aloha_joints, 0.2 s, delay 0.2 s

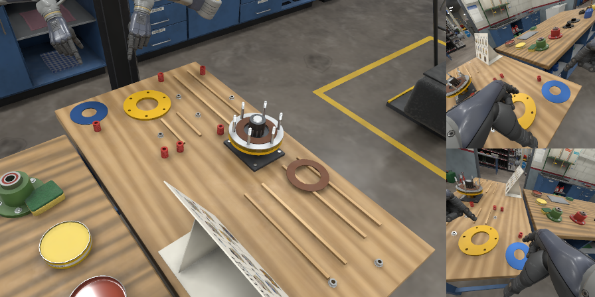R joints 49 76 -82 113 58 -66 67, 488 -78 193, -1 39 -92, 100 7 1, 72, tips 15 -12 123, 15 105 124, 6 44 74, -10 40 66, -21 38 60. L joints 50 65 -74 117 49 -79 65, 479 99 194, 2 -36 -93, -100 -2 -2, 71, tips 15 12 123, 15 -104 124, 6 -44 74, -10 -40 66, -21 -39 60. Torso joints 622. Base. Camera 1758 202 896, -70 15 -70, 17 98 4
[0.875, 1.135, -1.287, 2.042, 0.863, -1.376, 1.128, 0.74, 0.015, 0.012, 0.123, 0.015, -0.104, 0.124, 0.006, -0.044, 0.074, -0.010, -0.040, 0.066, -0.021, -0.039, 0.060, 0.860, 1.328, -1.425, 1.970, 1.004, -1.146, 1.173, 0.75, 0.015, -0.012, 0.123, 0.015, 0.105, 0.124, 0.006, 0.044, 0.074, -0.010, 0.040, 0.066, -0.021, 0.038, 0.060, 0.622, 0.000, 0.000, 0.000]

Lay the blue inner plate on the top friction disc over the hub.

[0.879, 1.134, -1.287, 2.046, 0.864, -1.376, 1.126, 0.74, 0.015, 0.012, 0.123, 0.015, -0.106, 0.124, 0.006, -0.044, 0.074, -0.010, -0.041, 0.066, -0.021, -0.038, 0.059, 0.858, 1.329, -1.424, 1.973, 1.001, -1.149, 1.178, 0.75, 0.015, -0.012, 0.123, 0.015, 0.105, 0.124, 0.006, 0.044, 0.074, -0.010, 0.040, 0.065, -0.021, 0.038, 0.060, 0.622, 0.051, -0.069, 0.127]
